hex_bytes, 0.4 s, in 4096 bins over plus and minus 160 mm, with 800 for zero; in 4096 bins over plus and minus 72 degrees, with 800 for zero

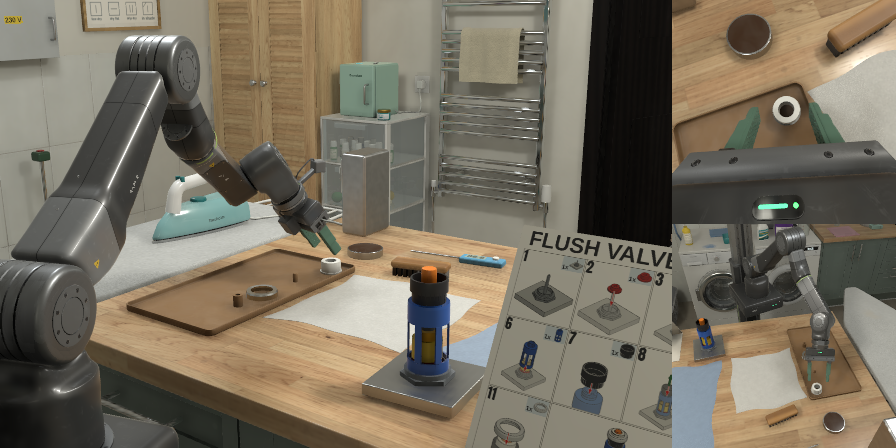R -30 469 1580, 47 80 37, 62 0 -79, 60. Base. Camera 1395, 0 26 97, 100 1 0

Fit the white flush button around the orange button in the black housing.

80081780180080080074C800800800
